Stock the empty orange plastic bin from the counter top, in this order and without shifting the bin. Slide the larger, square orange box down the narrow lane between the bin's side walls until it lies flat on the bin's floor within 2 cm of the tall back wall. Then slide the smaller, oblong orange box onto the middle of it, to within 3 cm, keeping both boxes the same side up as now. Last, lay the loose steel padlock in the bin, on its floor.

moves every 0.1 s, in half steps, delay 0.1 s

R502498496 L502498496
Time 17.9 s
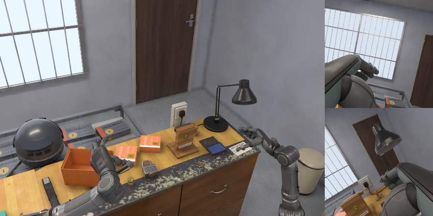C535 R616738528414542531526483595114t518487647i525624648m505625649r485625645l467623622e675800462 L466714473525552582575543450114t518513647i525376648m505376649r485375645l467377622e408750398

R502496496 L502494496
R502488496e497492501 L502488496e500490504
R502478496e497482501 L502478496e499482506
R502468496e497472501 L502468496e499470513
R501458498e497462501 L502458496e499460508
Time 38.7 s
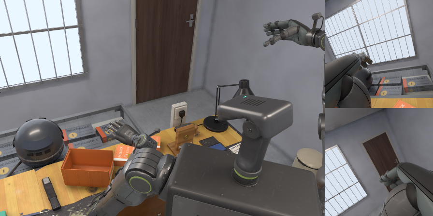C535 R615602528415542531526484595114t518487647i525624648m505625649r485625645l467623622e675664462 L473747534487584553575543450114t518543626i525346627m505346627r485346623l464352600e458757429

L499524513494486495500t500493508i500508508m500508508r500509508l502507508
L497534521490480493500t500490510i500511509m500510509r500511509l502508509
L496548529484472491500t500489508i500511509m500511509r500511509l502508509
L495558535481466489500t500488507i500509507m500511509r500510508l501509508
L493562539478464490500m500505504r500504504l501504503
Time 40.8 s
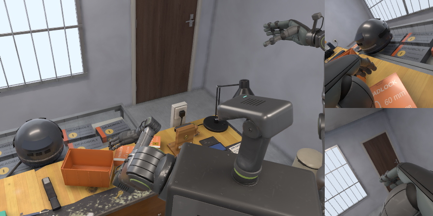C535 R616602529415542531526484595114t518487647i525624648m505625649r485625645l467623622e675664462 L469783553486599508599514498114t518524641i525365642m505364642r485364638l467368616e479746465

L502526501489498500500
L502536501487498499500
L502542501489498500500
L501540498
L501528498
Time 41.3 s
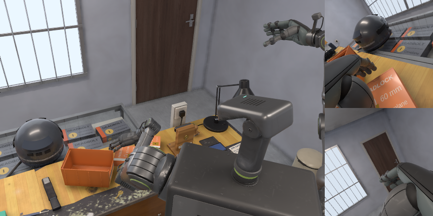C535 R616602529415542531526484595114t518487647i525624648m505625649r485625645l467623622e675664462 L469791553487599500599513498114t518524641i525365642m505364642r485364638l467368616e482745468

L502518496
L502508496
hold
hold
hold
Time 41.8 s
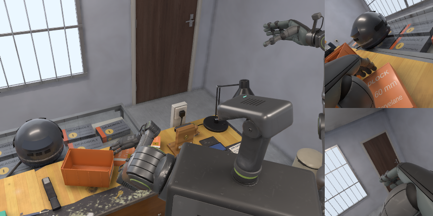C535 R616602529415542531526484595114t518487647i525624648m505625649r485625645l467623622e675664462 L469794553487599501599513498114t518524641i525365642m505364642r485364638l467368616e483745467

Lt500496502i500504502m500504502r500504502l500511507
Lt500492505i500507505m500507505r500507504l500512508
Lt500489506i500510506m500510506r500510506
Lt500490505i500511505m500511505r500511504l499503502
Lt500495501i500504501m500511502r500511502
Lt501492502i500508503m500500499r500505501l500499500
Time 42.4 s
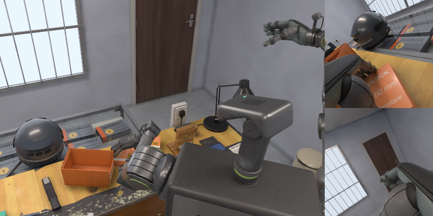C535 R616602528414542531526484595114t518487647i525624648m505625649r485625645l467623622e675664462 L469794553487599501599513498114t517518645i525371647m505376649r485375644l467381624e483745467

Lt500490502
Lt499489503i500508503m500500501r500503501l500501500
Li500510503m500502501r500502501
L501500498
L501502498t500488503i500510503
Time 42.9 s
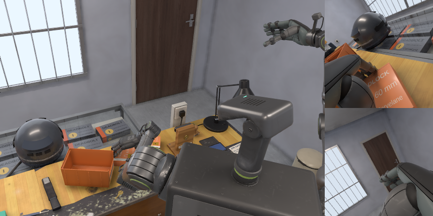C535 R616602529414542531526484595114t518487647i525624648m505625649r485625645l467623622e675664462 L469794553486599501599514498114t518515646i525373647m505377649r485377644l468385626e483745467

hold
L501504498t500486503i500511503m500502500
Lt500485504i500512504
L499506497t500485504i500513504m500503501
L499508497t501484504m500504501
Lt501481504i500515505
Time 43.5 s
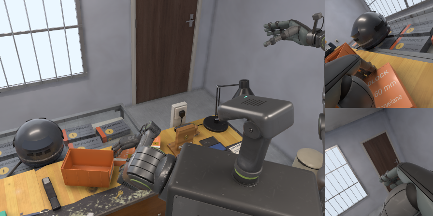C535 R616602528414542531526483595114t518487647i525624648m505625649r485625645l467623622e675664462 L469794553486599501599514498114t517515646i525372647m505376649r485376644l468386627e483745467

hold
Lt501479504i500517505r501504501
hold
L499508497t501478504i499518505m500505500
L499504497t501477504i499519505
L499502497t501476505i499520506
L499500497t501475504m500506501r500504501
L499496497t501473504i500522506
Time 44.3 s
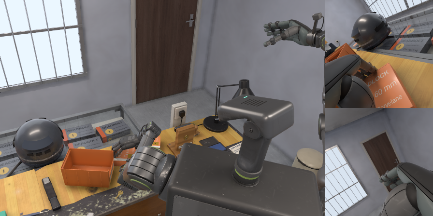C535 R616602528414542531526484595114t518487647i525624648m505625649r485625645l467623622e675664462 L469794554486599501599514498114t517514646i524372647m504377649r485376645l468386627e484745467

L499494497
L499490497t501472505i500522506m500507501r501505501
L499486497t499472504i500523506m500508501
L500482496t499470504i500524506
L502480496
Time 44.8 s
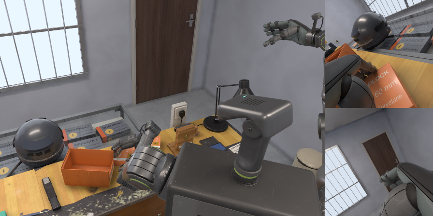C535 R615602529415542530526484595114t518487647i525624648m505625649r485625645l467623622e675664462 L469793553487599501599513498114t518512646i525372647m504377649r485376645l468386627e483745467

L502480496t499467504i499524506m501509501
hold
L502488496
hold
hold
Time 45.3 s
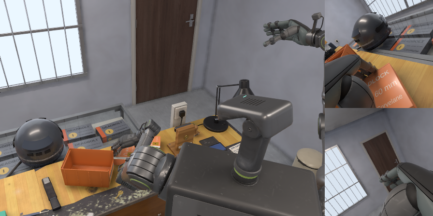C535 R616602529415542531526484595114t518487647i525624648m505625649r485625645l467623622e675664462 L469791553487599501599513498114t518512646i525372647m505377650r485376645l468386627e482745467

hold
L503486499
L503474499
L505454498502502501500
L508438497505506502500
L507422494512512508500
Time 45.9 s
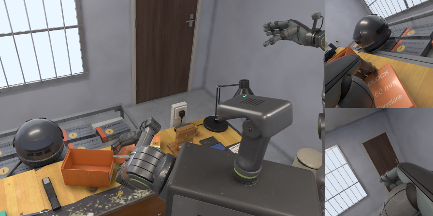C535 R615602529414542530526484595114t518487647i525624648m505625649r485625645l467623622e675664462 L469785554487599502599513497114t518512646i525372647m505377650r485376645l468386627e481745468

L508412493519516511500
L506408487527520514500t499467504i499526506r501506501
L505408485533524515500
L503410484536526516500
L503410484536526516500
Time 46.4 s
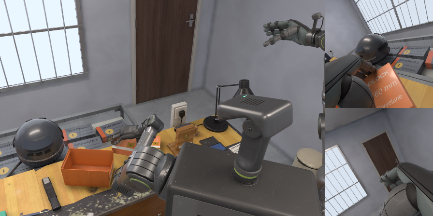C535 R616602529414542530526484595114t518487647i525624648m505625649r485625645l467623622e675664462 L470765553478594527595526484114t518512646i525373647m505377650r485376645l468386627e477750459

L503412484536526518500t499466504m500510500
L501414483536526518500
L494422480531522518500
L482430472527516519500
L463448461517506521500
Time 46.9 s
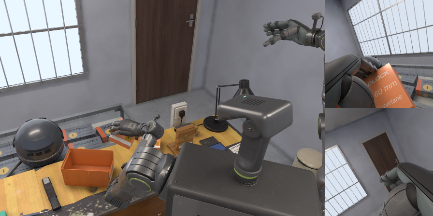C535 R616602529414542530526484595114t518487647i525624648m505625649r485625645l467623622e675664462 L469749551474583550588542477114t517512646i525373647m504377649r485376644l468386627e471754448

L442468449507494523500t501467504i499525506r500507502
L420490440496482524500
L408502432488472526500
L399510428486468527500
L398514425483466528500
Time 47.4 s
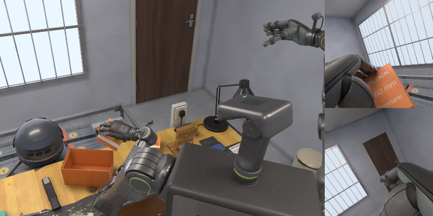C535 R615602529414542530526484595114t518487647i525624648m505625649r485625645l467623622e675664462 L451746538454577544581557486114t517512646i525372647m504377649r485376645l468386627e461755439

L395514426483466528500t500468504m501509501r501506501
L397514427483466528500
L403512432484468526500
L415510440486470522500
L438506452488478517500
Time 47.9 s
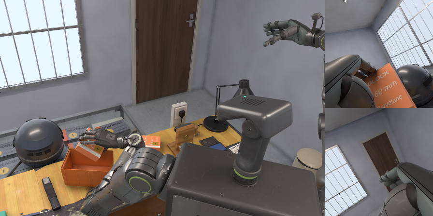C535 R615602529415542531526484595114t518487647i525624648m505625649r485625645l467623622e675664462 L428750523432570522571570496114t517512646i525372647m505377649r485376645l468386627e451752432

L458502468492484512500
L480500482
L493498490
hold
hold
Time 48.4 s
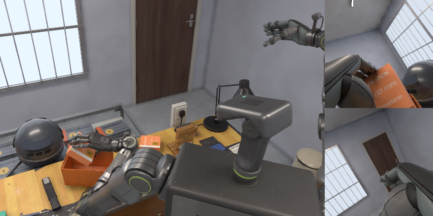C535 R616602529414542531526484595114t518487647i525624648m505625649r485625645l467623622e675664462 L422751519427567515568574499114t517512646i525372647m505377649r485376645l468385627e448751431

hold
L502502496
L500514496501500498500
L500534496501500494500
L500554496501500487500
L502570496499500482500
L502580496499500478500
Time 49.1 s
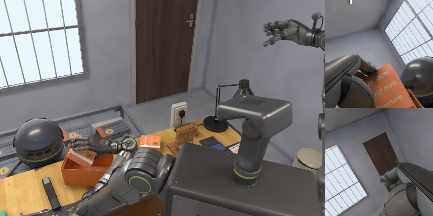C535 R615602529415542531526484595114t518487647i525624648m505625649r485625645l467623622e675664462 L422758519431570515571570499114t517512646i525372647m505377649r485376645l468385627e449752429

L499580497498498475500
L497576497498498471500
L496568498493498466500
L494558499491498461500
L492550499488498457500
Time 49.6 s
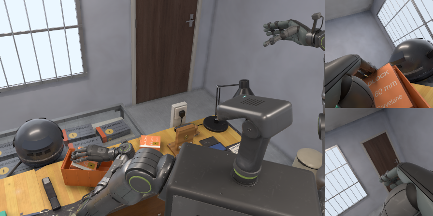C535 R615602529415542531526484595114t518487647i525624648m505625649r485625645l467623622e675664462 L422778519449585511586551498114t517512646i525372647m505377649r485376645l468385626e447751429

L489546500489498456500
L489542500488498457500
L489540500489498460500
L492534499489498466500
L494526499491498472500
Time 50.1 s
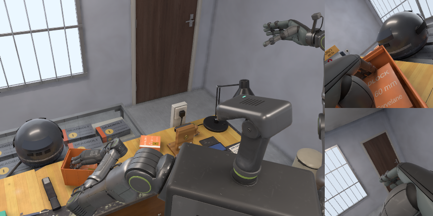C535 R615602529415542531526484595114t518487647i525624648m505625649r485625645l467623622e675664462 L420790519477597503597523497114t517512646i525372647m505377649r485376645l468385626e438743432

L496516498493500481500
L498508499497500488500
hold
hold
hold
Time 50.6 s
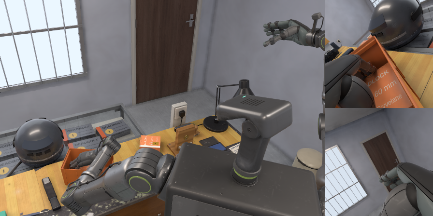C535 R616602528414542531526483595114t518487647i525624648m505625649r485625645l467623622e675664462 L420792519486599501599514497114t518512646i525372647m505377649r485376645l468385626e435741433

hold
L502502496t500484503i500513504m500505500r500503501l500498499
Lt501500500i500501500m500500501r501500500l500499500
Lt500501500i500499500m500499500r500499500
hold
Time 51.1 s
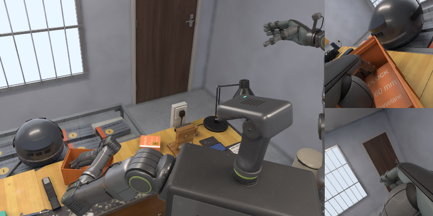C535 R616602529414542531526484595114t518487647i525624648m505625649r485625645l467623622e675664462 L420793519486599501599514497114t519513646i525370646m505375650r485374644l468385626e435741433

Lt499501500i500500499m500500499r500499500l500499499
Li500500499m500499499r500499499l500498499
Lt500503499i500496497m500495497r500496497l500497498
Lt500507496i500493495m500491494r500493495l499492496
Lt500507496i500496497m500493495r500494497l499490495
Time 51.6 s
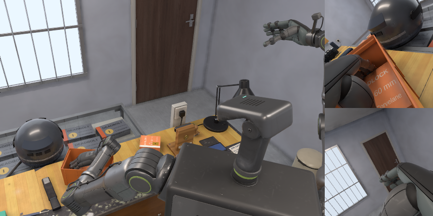C535 R616602529414542530526484595114t518487647i525624648m505625649r485625645l467623622e675664462 L420793519487599500599513497114t518518645i525366643m505370646r485370642l468381624e435741433

L501496498t500503498i501500500m500497499r500497499l499490494
Lt500499500i500503502m500501501r500501501
Lt500497501i500504503m500503502
Lm500502501l499496497
hold
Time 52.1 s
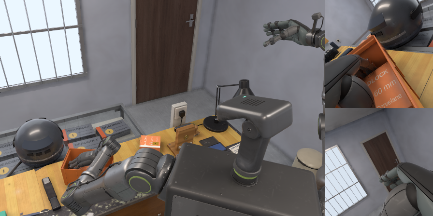C535 R615602529414542530526484595114t518487647i525624648m505625649r485625645l467623622e675664462 L420793519487599500599513497114t518520643i525368644m505369645r485368641l467373620e435741433

hold
L503494497500500504500
L504490495501500512500
L509482495501500522500
L511478494501502531500
L511472494502502538500
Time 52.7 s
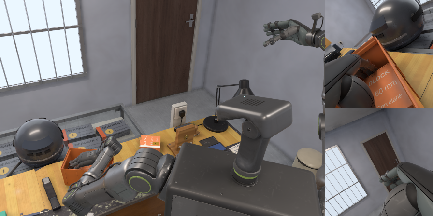C535 R615602529415542531526484595114t518487647i525624648m505625649r485625645l467623622e675664462 L420791519479598501598521497114t518519643i525369645m505369645r485368641l467373620e439744433

L509472491502500540500
L503472493502500538500
L496474494502500538500
L490476493502500538500
L487476494501500536500
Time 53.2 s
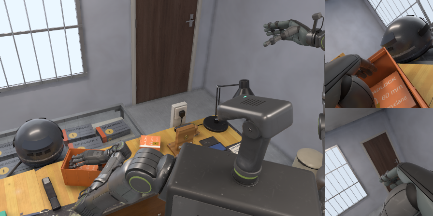C535 R616602529414542530526484595114t518487647i525624648m505625649r485625645l467623622e675664462 L420785518453588502588547496114t518520643i525369645m505369645r485368641l467373620e449751431

L487478494502500534500
L487478494501500531500t500498501
L491484496502500525500
L494488495501500518500t500497501
hold
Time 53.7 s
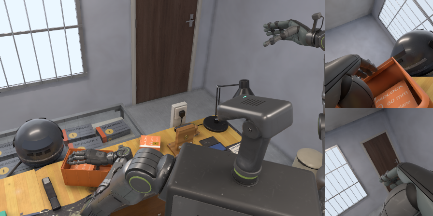C535 R616602529415542531526484595114t518487647i525624648m505625649r485625645l467623622e675664462 L416781517434575502575566497114t518520643i525369645m505369645r485368641l467373620e453754430

hold
L499496497501500503500
hold
hold
hold
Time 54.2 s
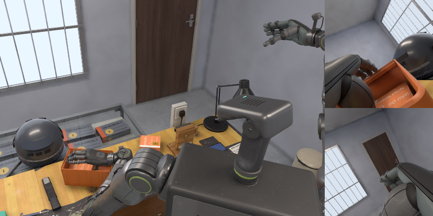C535 R615602529414542530526484595114t518487647i525624648m505625649r485625645l467623622e675664462 L416780517432573503573568497114t518519643i525369645m505369645r485368641l467373620e454754430

L507486499501502498500
L514472498499506497500
L529448500500514496500
L541428501499522493500t500501500
L556410508499528488500
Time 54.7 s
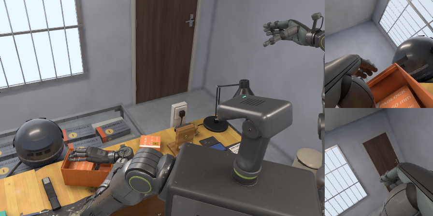C535 R615602529414542530526484595114t518487647i525624648m505625649r485625645l467623622e675664462 L420774518434575507574566492114t518518644i525369645m505369645r485368641l467373620e452754428

L565404512498532486500
L577416519497536488500
L586434528499540488500
L595460537500544491500
L603482544500546491500
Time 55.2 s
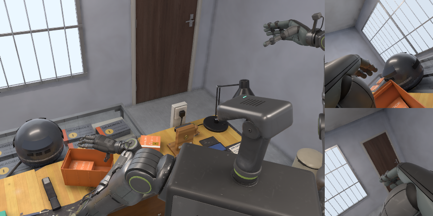C535 R616602529414542530526484595114t518487647i525624648m505625649r485625645l467623622e675664462 L437758524445581522575559470114t518519643i525369645m505369645r485368641l467373620e450753428

L608496549499548493500
L610502554499548493500
L610504554500548491500
L609506556500548491500
L610506554500548491500
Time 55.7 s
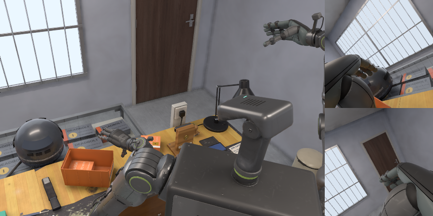C535 R616602529414542531526484595114t518487647i525624648m505625649r485625645l467623622e675664462 L460758536460584538563555445114t518519643i525369645m505369645r485368641l467373620e461759428

L609506556500548491500
L609506556500550489500
L609506556500550489500
L609506556500550489500
L608506558500548491500
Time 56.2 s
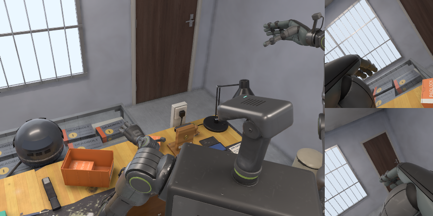C535 R616602529415542531526484595114t518487647i525624648m505625649r485625645l467623622e675664462 L487760551483586548540551423114t518519643i525369645m505369645r485368641l467373620e469760432

L601510559498548490500
L589518560494546489500
L570532563488542488500
L549546566482538485500
L525560571474534484500
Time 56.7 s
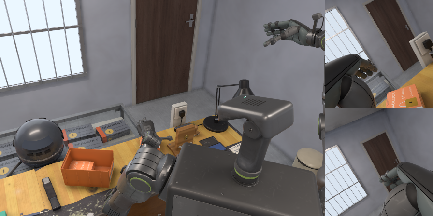C535 R616602528415542531526484595114t518487647i525624648m505625649r485625645l467623622e675664462 L503766563502590545519544412114t518519643i525369645m505369645r485368641l467373620e471757442

L507570571470532484500
L497570569469528486500
L495564559473524488500
L497548545480518491500
L498532528485512493500
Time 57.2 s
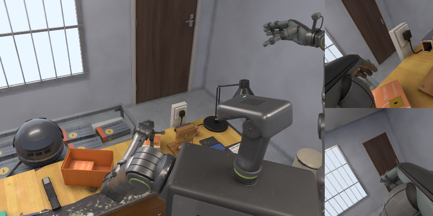C535 R615602529415542531526484595114t518487647i525624648m505625649r485625645l467623622e675664462 L505781577518596522501522402114t518519643i525369645m505369645r485368641l467373620e468747457

L499514513
L498504504
hold
hold
hold
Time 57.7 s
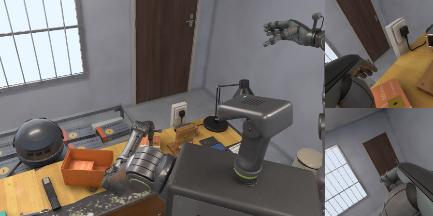C535 R616602528415542531526484595114t518487647i525624648m505625649r485625645l467623622e675664462 L505783578519596519500519402114t518519643i525369645m505369645r485368641l467373620e468746460

L501506498496500498500t500498501i500503501m500502501r500502501l499501501
L501514498495502498500t500497501i500502501m500501500r500503502
L501526498491502496500t500488503i500506502m500503500r500503502
L501536498489502495500t500498501i500502501m500502501
L501540498t500494502i500503501
L501538498495500498500t500487503i500506502m500503501
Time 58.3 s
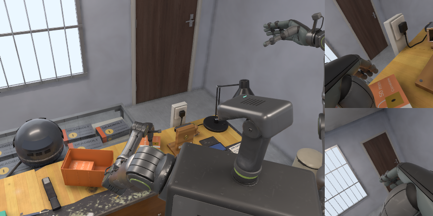C535 R616602529415542531526484595114t518487647i525624648m505625649r485625645l467623622e675664462 L505788578522597513499514401114t518513646i525373646m505371646r485371643l466374621e469745462

L501530498t500503499i500499500m500500501
L502520496498500499500t500502500i500499500m500501501
Lt500504500i500502501m500506502r500507501l501505503
L502502496t500502500i500502501m500503501r500503501l500503502
Lt500505498i500498499m500498499r500499500l500499499
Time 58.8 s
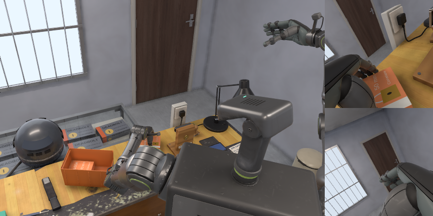C535 R616602529414542531526484595114t518487647i525624648m505625649r485625645l467623622e675664462 L505794578523597511499512401114t518511647i525376648m505376648r485375644l467377622e471745462

Lt500505498m500496499
Lr500497499l500496497
Lt500499501i500500501m500501501r500502501l500502502
Lt500495502i500504502m500505501r500506501l500505503
Lt500492503i500508503m500508502r500509501l500508504
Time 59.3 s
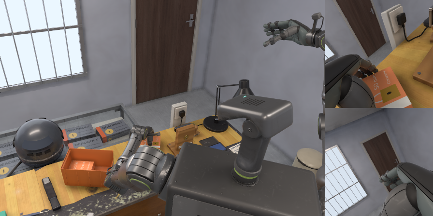C535 R616602529414542531526484595114t518487647i525624648m505625649r485625645l467623622e675664462 L505794578523597511499512401114t518515646i525373647m505373648r485373644l467378623e471745462

Lt500490502i500510502m500510501r500510500l499497498
Lt500491501i500510501m500510501r500511500
Lt500504499i500507500m500510500r500506500
Lt499487503i500505502m500501500l500497498
Lt500467503i500510503m500502500r500499500
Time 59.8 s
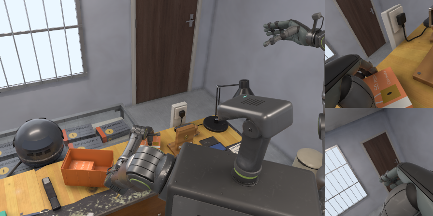C535 R616602529415542531526484595114t518487647i525624648m505625649r485625645l467623622e675664462 L505794578523597511499512401107t518511647i525385650m505387649r485386644l466376621e471745462

Lt501449501i499517503m500504500r500498500
Lt501457500i499524503m500509500r500506501
Li499527503m500512500r500510501l500501501
Lt502462499
L501500498i499526502
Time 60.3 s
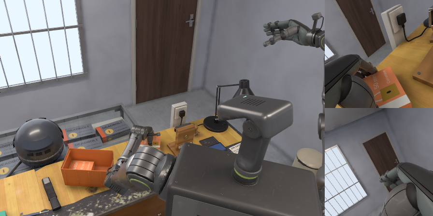C535 R616602529414542530526484595114t518487647i525624648m505625649r485625645l467623622e675664462 L505794578523597512499512401098t518501649i525384650m504385649r485385644l467376622e471745462

L502502496i499524502
hold
L502504496
L502506496
hold
L502508496
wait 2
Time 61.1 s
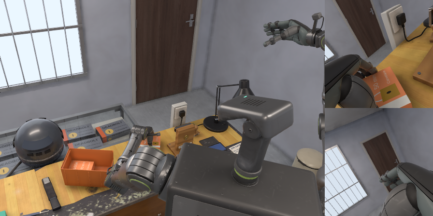C535 R616602528414542531526484595114t518487647i525624648m505625649r485625645l467623622e675664462 L505794578523597511499512401098t518501649i524385650m504385649r485385644l467376622e471745463

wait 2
L500504496
L500502496
L500500496
L502496496t500461499r501509501
L502494496
L502490496
L502486495
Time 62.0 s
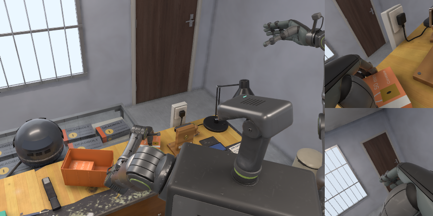C535 R615602529415542530526484595114t518487647i525624648m505625649r485625645l467623622e675664462 L505794578523597511499512401098t518501649i524385650m504386649r485386644l467376622e471745462

L502482496
L502480496
L501480498
L501484498
L501488498
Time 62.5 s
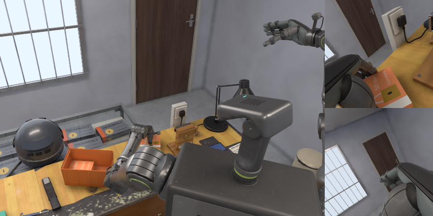C535 R615602529414542531526484595114t518487647i525624648m505625649r485625645l467623622e675664462 L505791578523597511499512401097t518500649i524386650m504386649r485386645l467376622e470745462

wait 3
L500498496t499466500i501519502m501509500r500506501
Lt500485501i500509501m500504500r500503500
Lt500501500i499500500m499500500r500499500
Li500499500m500499500l500499499
Lm500499500r500499500
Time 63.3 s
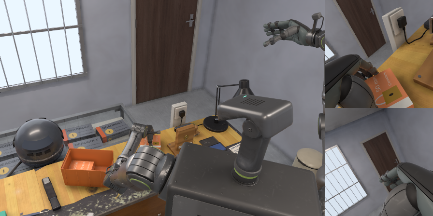C535 R616602529415542531526484595114t518487647i525624648m505625649r485625645l467623622e675664462 L505791578523597511499512401102t519504649i524383650m504385649r485386645l467376622e470745463

Lt500499501i500500501m500499500r500499500l500498499
Lt500500501i500499501m500498500r500498500l500497498
Lt500504499i500496499m500493500r500494500l500495496
Lt500511496i501491496m500489498r500487498l501495496
Lt500512495i501485494r500489498
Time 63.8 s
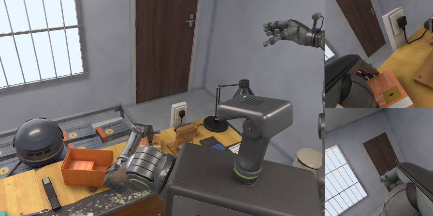C535 R615602528414542531526484595114t518487647i525624648m505625649r485625645l467623622e675664462 L505790578523597511499512401110t518508648i524381650m504379650r485381645l467374621e470745463

Li501484493m501495498l499495497
Lt499502500i501493497l499496497
Lt501499501i500499499l499497498
Li500501500l499499500
Lt500500499l500501501
